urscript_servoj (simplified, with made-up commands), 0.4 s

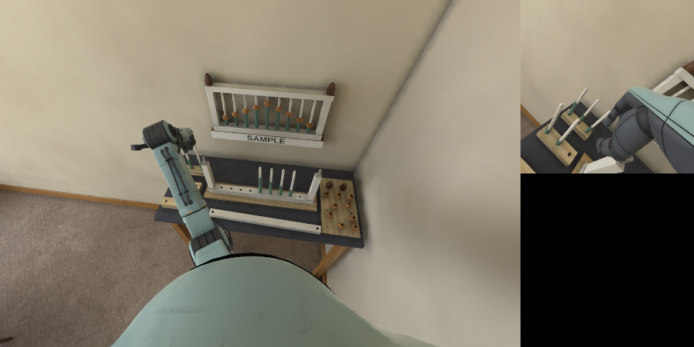R joints -21 32 95 -17 -90 22, 725 194 1053, 5 -1 -100, 99 -12 5, 14, tips 19 33 148, 21 80 150, 8 52 89, -13 48 79. Torso joints 715. Base. Head -9 53. Camera 104 -12 1687, 60 -10 -79, -16 -99 0
servoj([-0.3598, 0.5535, 1.6525, -0.3054, -1.5656, 0.3788])
rq_move(224)
set_thumb([0.019, 0.033, 0.148])
set_index([0.021, 0.080, 0.150])
set_middle([0.008, 0.052, 0.089])
set_ring([-0.013, 0.048, 0.079])
set_torso([0.715])
set_base([0.000, 0.000, 0.0000])
set_head([-0.1602, 0.9181])

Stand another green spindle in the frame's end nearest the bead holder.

servoj([-0.4369, 0.6126, 1.4899, -0.3501, -1.4807, 0.4757])
rq_move(225)
set_middle([0.007, 0.052, 0.089])
set_base([0.000, 0.000, 0.0003])
set_head([-0.1587, 0.9182])
